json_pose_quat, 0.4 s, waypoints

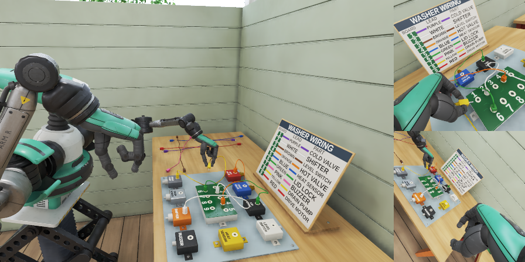R 417 -388 378, 1 0 -100, 85 52 1, 15, tips 15 26 125, 15 68 125, 7 44 74, -10 40 66, -21 39 59. L 629 126 131, -1 -32 -95, -100 2 0, 2, tips 15 -33 125, 16 -57 127, 6 -44 64, -10 -41 58, -22 -41 52. Base. Camera 557 -797 594, 1 95 -32, 100 -2 0
{"right": {"position": [0.417, -0.388, 0.378], "rotation": [0.004, 0.488, 0.873, 0.003], "gripper": 0.015, "thumb": [0.015, 0.026, 0.125], "index": [0.015, 0.068, 0.125], "middle": [0.007, 0.044, 0.074], "ring": [-0.010, 0.040, 0.066], "little": [-0.021, 0.039, 0.059]}, "left": {"position": [0.629, 0.126, 0.131], "rotation": [0.114, 0.690, -0.706, 0.112], "gripper": 0.002, "thumb": [0.015, -0.033, 0.125], "index": [0.016, -0.057, 0.127], "middle": [0.006, -0.044, 0.064], "ring": [-0.010, -0.041, 0.058], "little": [-0.022, -0.041, 0.052]}, "base": [0.000, 0.000, 0.000]}

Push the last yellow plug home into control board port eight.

{"right": {"middle": [0.006, 0.044, 0.074]}, "left": {"position": [0.621, 0.036, 0.166], "rotation": [-0.040, 0.634, -0.772, -0.033], "gripper": 0.000, "thumb": [0.017, -0.050, 0.120], "index": [0.020, -0.038, 0.120], "middle": [0.006, -0.045, 0.063], "ring": [-0.011, -0.043, 0.056], "little": [-0.021, -0.042, 0.051]}}
